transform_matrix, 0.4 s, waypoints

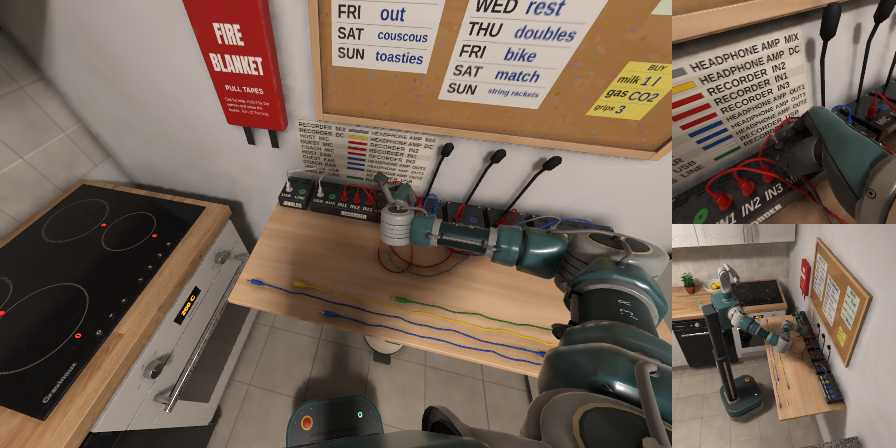R 631 -218 1022, 73 27 -62, 42 -90 11, 1, tips 16 35 124, 16 59 126, 6 45 63, -10 43 56, -22 42 51. Base. Head -7 52. Camera 129 -13 1537, 61 -7 -79, -12 -99 0
matrix: 0.534 0.419 0.734 0.631 0.341 -0.901 0.267 -0.218 0.774 0.107 -0.624 1.022; gripper: 0.001; thumb: 0.016 0.035 0.124; index: 0.016 0.059 0.126; middle: 0.006 0.045 0.063; ring: -0.010 0.043 0.056; little: -0.022 0.042 0.051
base: 0.000 0.000 0.000
head: -0.121 0.900

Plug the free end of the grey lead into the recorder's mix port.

matrix: 0.535 0.418 0.734 0.631 0.340 -0.902 0.266 -0.219 0.774 0.107 -0.624 1.020; gripper: 0.000; thumb: 0.017 0.049 0.119; index: 0.018 0.045 0.121; ring: -0.010 0.043 0.057
